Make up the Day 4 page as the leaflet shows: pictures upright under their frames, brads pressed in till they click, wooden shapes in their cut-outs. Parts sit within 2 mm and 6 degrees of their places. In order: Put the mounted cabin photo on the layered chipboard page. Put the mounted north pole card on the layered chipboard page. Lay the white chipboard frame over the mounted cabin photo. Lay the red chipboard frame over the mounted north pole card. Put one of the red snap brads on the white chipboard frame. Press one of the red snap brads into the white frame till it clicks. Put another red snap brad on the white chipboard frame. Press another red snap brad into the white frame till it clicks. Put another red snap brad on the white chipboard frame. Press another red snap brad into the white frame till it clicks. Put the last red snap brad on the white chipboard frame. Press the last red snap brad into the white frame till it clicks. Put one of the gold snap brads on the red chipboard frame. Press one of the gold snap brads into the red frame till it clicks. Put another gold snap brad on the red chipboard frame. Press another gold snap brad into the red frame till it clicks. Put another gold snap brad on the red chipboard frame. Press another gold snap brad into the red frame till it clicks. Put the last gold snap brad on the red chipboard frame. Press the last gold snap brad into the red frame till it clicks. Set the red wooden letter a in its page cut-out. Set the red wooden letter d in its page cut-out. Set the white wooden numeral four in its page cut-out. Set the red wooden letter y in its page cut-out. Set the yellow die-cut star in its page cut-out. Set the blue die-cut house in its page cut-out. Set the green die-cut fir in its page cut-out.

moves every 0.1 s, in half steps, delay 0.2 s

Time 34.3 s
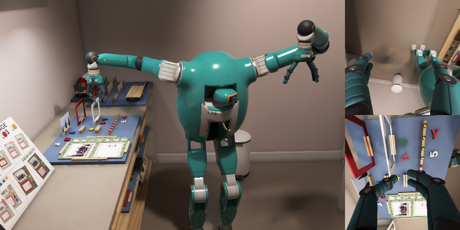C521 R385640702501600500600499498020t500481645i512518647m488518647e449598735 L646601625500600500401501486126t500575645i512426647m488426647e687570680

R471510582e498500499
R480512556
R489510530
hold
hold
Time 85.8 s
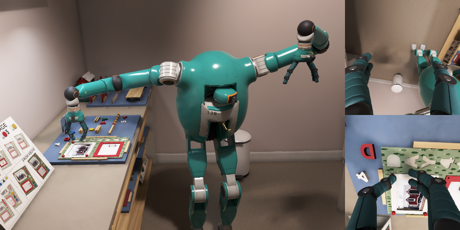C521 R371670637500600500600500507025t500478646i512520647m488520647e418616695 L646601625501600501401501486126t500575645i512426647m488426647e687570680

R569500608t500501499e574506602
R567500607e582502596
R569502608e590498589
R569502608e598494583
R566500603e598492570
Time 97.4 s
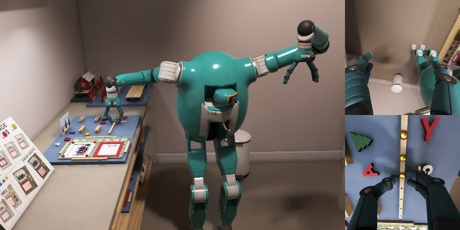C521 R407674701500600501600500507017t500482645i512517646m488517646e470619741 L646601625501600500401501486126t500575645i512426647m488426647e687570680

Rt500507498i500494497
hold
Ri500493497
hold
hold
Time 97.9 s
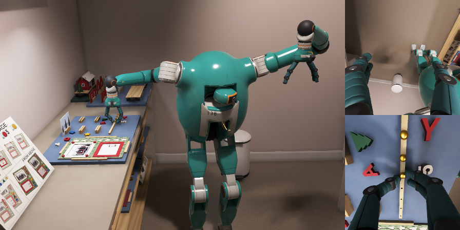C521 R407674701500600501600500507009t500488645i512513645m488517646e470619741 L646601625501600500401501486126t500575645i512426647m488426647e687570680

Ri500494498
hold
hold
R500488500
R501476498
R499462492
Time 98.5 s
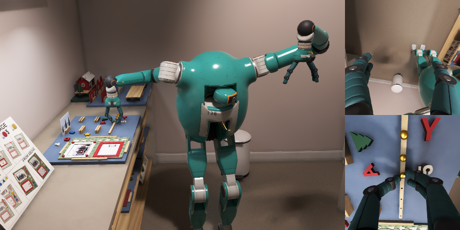C521 R407674701500600501600500507009t500489645i512513645m488517646e470619741 L646601625501600500401501486126t500575645i512426647m488426647e687570680

R498458477
R496472445
R496490414e439512473
R493500398
R491502397
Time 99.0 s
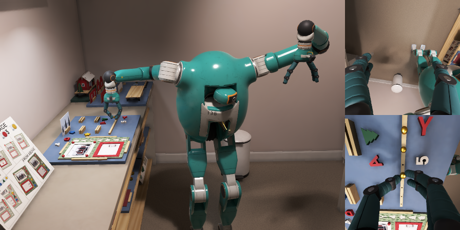C521 R407666695500600501600500507009t500489645i512513645m488517646e465614741 L646601625501600500401501486126t500575645i512426647m488426647e687570680

R492502396
R494502397
R494502397
R494500397498500499500
R494500397
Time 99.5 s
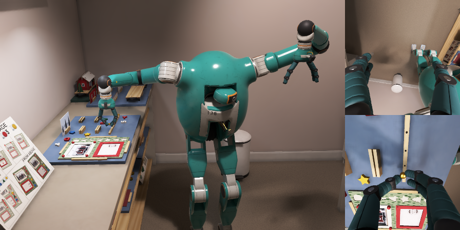C521 R405666668500600501600500507009t500489645i512513645m488517646e445618729 L646601625501600500401501486126t500575645i512426647m488426647e687570680

R493500398e432484426
R494500397e435480421
R495502395e442488413
R494502397e451500411
R493500398
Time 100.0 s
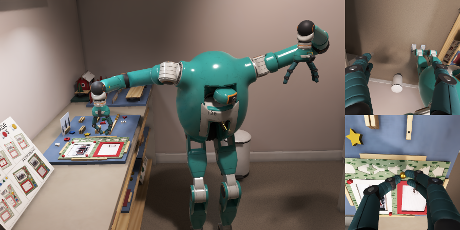C521 R403667640501600501600499507009t500489645i512513645m488517646e426617709 L646601625501600500401501486126t500575645i512426647m488426647e687570680

R493500398
R494500397
R494500397
R495502402
R496512427
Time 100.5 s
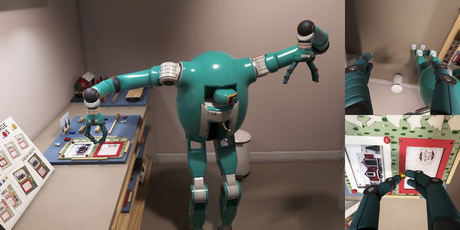C521 R401667612500600501600499507009t500489645i512513645m488517646e414616685 L646601625501600500401501486126t500575645i512426647m488426647e687570680

R497522453
R498518480
R499506494
hold
hold
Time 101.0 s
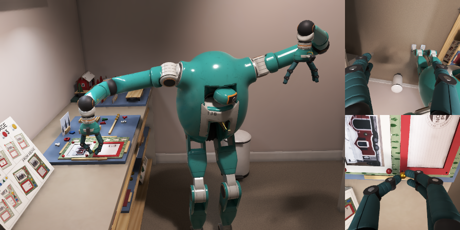C521 R399670595500600501600500507009t500489645i512513645m488517646e411614668 L646601625501600500401501486126t500575645i512426647m488426647e687570680

R499508502
R499516502
R497516500
R498514499500500503500
R500508500
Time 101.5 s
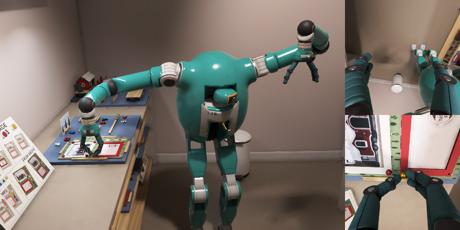C521 R399672595500600501600500507009t500489645i512513645m488517646e411615669 L646601625501600500401501486126t500575645i512426647m488426647e687570680

hold
hold
Rt500502499i500497499
Rt500501500i500499500
Rt500498500i500501500m500502500
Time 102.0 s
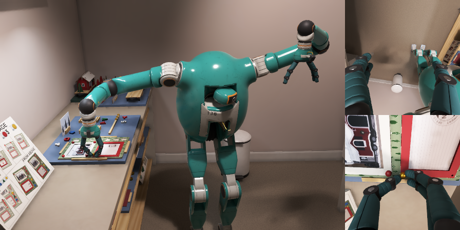C521 R399674595499600501600501507009t500489645i512513645m488517646e412615669 L646601625501600500401501486126t500575645i512426647m488426647e687570680

Rt500497500i500503500m500503500
Rt500496500i500504500m500505500
Rt500496500i500504500m500503500
Rt500494500i500502500m500501500
Ri500502500m500499500
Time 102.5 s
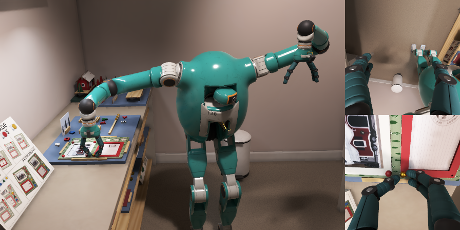C521 R399674595499600501600501507016t500485645i512517646m488520646e412615669 L646601625501600500401501486126t500575645i512426647m488426647e687570680

Rt500496500
Ri500502501
R500496500t500498501
R500490500
R506486502
R519484505
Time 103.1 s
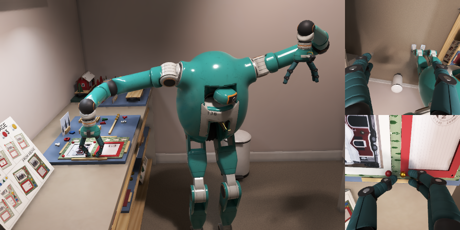C521 R399674595499600501600501507023t500480645i512520647m488520646e412615669 L646601625501600500401501486126t500575645i512426647m488426647e687570680

R526488509
R526496509
R521506506
R510514503
R502516501
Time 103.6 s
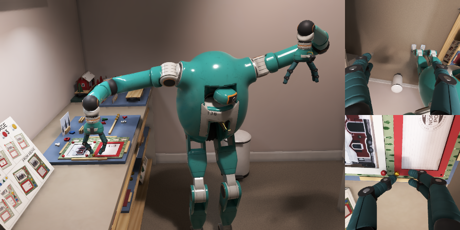C521 R404670597499600501600501507024t500479646i512520647m488520646e412615671 L646601625501600500401501486126t500575645i512426647m488426647e687570680

R500514500
R500516500
hold
R502512501501500496500
hold
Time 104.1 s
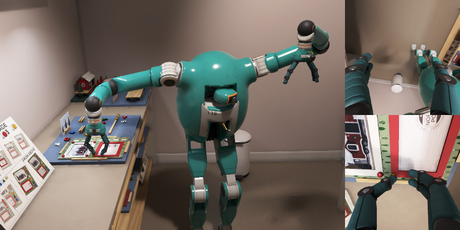C521 R405672597498600501600502507024t500479645i512520647m488520646e412615671 L646601625500600500401500486126t500575645i512426647m488426647e687570680

hold
R501492511
R501474527t500499501
R501474565
R502488605
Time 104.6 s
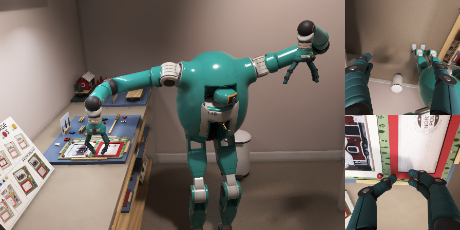C521 R405671599499600501600501507024t500479646i512520647m488520646e412615672 L646601625501600501401501486126t500575645i512426647m488426647e687570680

R500498627t500501500
R500500627
R501502625
R501502625
R503500626e570500604
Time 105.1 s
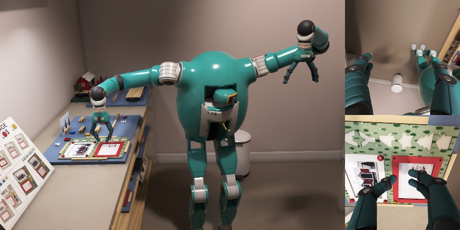C521 R406668628499600501600501507024t500479646i512520647m488520646e419617697 L646601625500600500401501486126t500575645i512426647m488426647e687570680

R503500626
R500502627
R501500625
R503500626e594494572
R501500628502502501500e596516556
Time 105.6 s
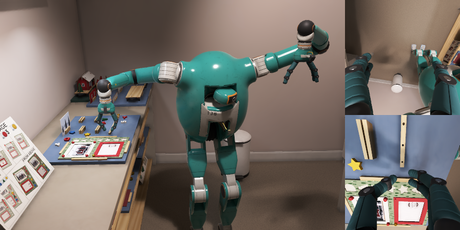C521 R406668662500600501600500507024t500479646i512520647m488520646e439615725 L646601625501600500401501486126t500575645i512426647m488426647e687570680

R501502628e594508549
R502502623e586508537
R501500615e573514524
R501502597e559506517
R501500565e534496509
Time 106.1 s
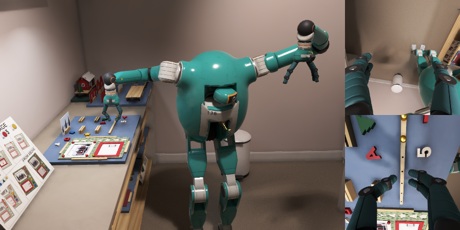C521 R407668695499600501600501506024t500479646i512520647m488520646e464616740 L646601625501600500401501486126t500575645i512426647m488426647e687570680

R501500537e519496505
R499500523e510498503
R499500520
R500500513
hold
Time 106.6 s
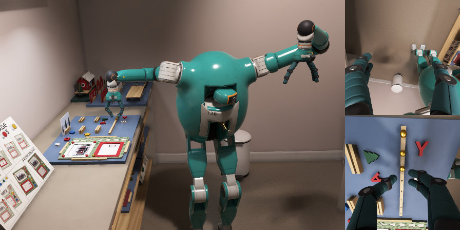C521 R408668709499600501600501506024t500479646i512520647m488520646e474617743 L646601625501600500401501486126t500575645i512426647m488426647e687570680

hold
R500512500t500503500i500497500m500497500
R500524500t500504499i500497499m500498500
R501530498t500502500i500497500m500497500
R501526498500498500500t500503499i500497499
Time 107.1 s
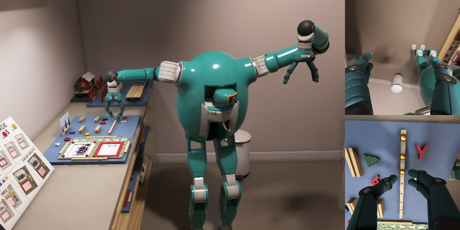C521 R408671710499600501600501506020t500481646i512519647m488518646e475618743 L646601625501600500401501486126t500575645i512426647m488426647e687570680

R500516500t500499500i500499500
R498504499500500500500
Rt500499500
hold
Rt500503501i500497500
